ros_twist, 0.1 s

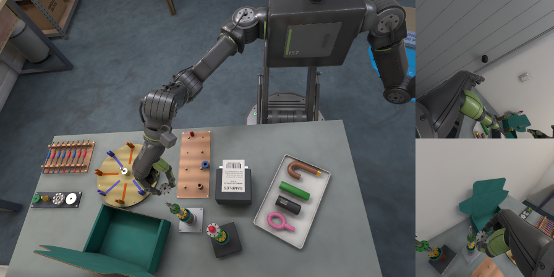R 652 -403 281, 37 28 -89, 58 -81 -2, 14, tips 15 24 125, 15 63 126, 6 44 68, -10 42 60, -22 40 54. L 380 365 286, 48 -87 8, -87 -47 12, 96, tips 15 12 123, 21 -106 124, 4 -106 125, -13 -107 122, -28 -104 102. Base. Camera 798 -166 878, -43 -20 -88, -12 98 -17

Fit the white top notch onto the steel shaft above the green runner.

right_twist: {linear: {x: 0.042, y: -0.001, z: 0.078}, angular: {x: 0.01, y: -0.01, z: 0.14}}
right_gripper: {position: 0.000}
right_thumb: {thumb_x: 0.000, thumb_y: 0.000, thumb_z: 0.000}
right_index: {index_x: 0.000, index_y: 0.000, index_z: 0.000}
right_middle: {middle_x: 0.000, middle_y: 0.000, middle_z: 0.000}
right_ring: {ring_x: 0.000, ring_y: 0.000, ring_z: 0.000}
right_little: {little_x: 0.000, little_y: 0.000, little_z: 0.000}
left_twist: {linear: {x: 0.000, y: 0.000, z: 0.000}, angular: {x: 0.00, y: 0.00, z: 0.00}}
left_gripper: {position: 0.096}
left_thumb: {thumb_x: 0.000, thumb_y: 0.000, thumb_z: 0.000}
left_index: {index_x: 0.000, index_y: 0.000, index_z: 0.000}
left_middle: {middle_x: 0.000, middle_y: 0.000, middle_z: 0.000}
left_ring: {ring_x: 0.000, ring_y: 0.000, ring_z: 0.000}
left_little: {little_x: 0.000, little_y: 0.000, little_z: 0.000}
cmd_vel: {linear: {x: 0.000, y: 0.000}, angular: {z: 0.00}}
